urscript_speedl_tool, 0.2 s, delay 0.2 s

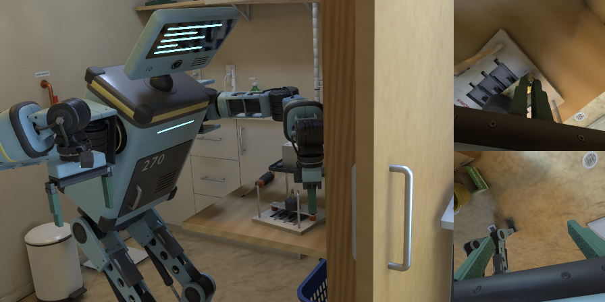R -333 370 973, 0 100 0, -70 0 -71, 110. L 193 495 1212, 1 100 1, -12 1 -99, 7. Base. Camera 542, -2 26 97, 100 7 0

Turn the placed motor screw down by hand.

speedl(in_tool([0.000, 0.000, 0.000, 0.00, 0.00, 0.00]), a=5) # right
rq_move(0) # right
speedl(in_tool([0.000, -0.001, -0.002, 0.01, 0.01, 2.13]), a=5) # left
rq_move(254) # left
set_base([0.000, 0.000, 0.00])
